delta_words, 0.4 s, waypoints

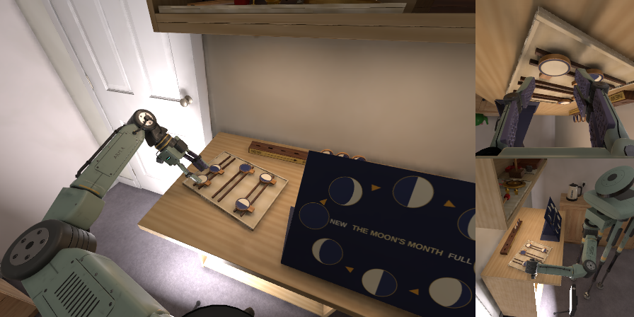R -139 455 484, 64 76 -8, 13 0 99, 58. Base. Camera 511, 0 63 78, 100 0 0

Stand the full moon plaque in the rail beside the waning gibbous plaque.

R down 19 tipaway 0 B500500500
